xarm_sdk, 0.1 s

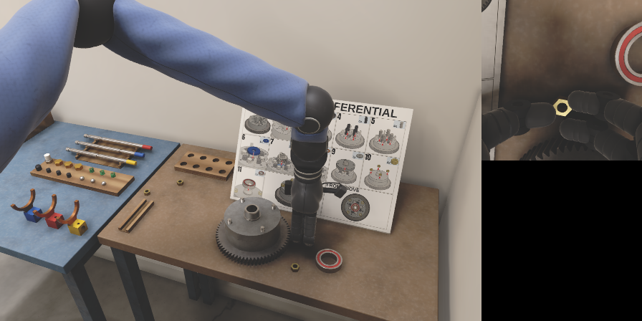R 530 -859 808, 1 0 -100, -89 46 -1, 7, tips 0 -17 159, 15 15 161, -15 9 159. Base. Camera -131 -588 1524, 81 -15 -57, -22 -97 -6
arm.set_servo_cartesian([530.2, -859.5, 808.5, -179.7, 0.0, -117.4])
arm.set_gripper_position(39)
arm.move_thumb(0.0, -17.4, 158.5)
arm.move_index(15.2, 15.3, 160.9)
arm.move_middle(-15.2, 8.9, 159.2)
base.move(0.0, 0.0, 0.0)

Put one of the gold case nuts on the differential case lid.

arm.set_servo_cartesian([532.6, -853.7, 837.4, -179.8, 0.1, -116.9])
arm.set_gripper_position(0)
arm.move_thumb(0.0, -14.2, 156.8)
arm.move_index(15.2, 11.0, 159.3)
arm.move_middle(-15.2, 8.9, 159.1)
base.move(0.0, -0.1, 0.0)
